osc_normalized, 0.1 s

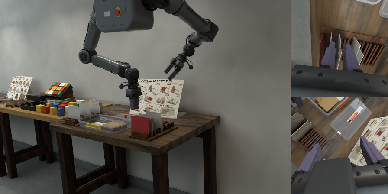R 389 71 1141, -39 56 -74, 53 79 32, 94. L 108 103 970, 0 0 -100, 99 14 0, 22. Base. Camera -1108 -1337 1398, 66 73 -19, 73 -68 -6

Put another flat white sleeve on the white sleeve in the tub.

[0.000, 0.000, 0.000, 0.000, 0.000, 0.000, -1.00, 0.044, -0.156, 0.001, 0.000, 0.031, -0.003, 0.52, 0.000, 0.000, 0.000]
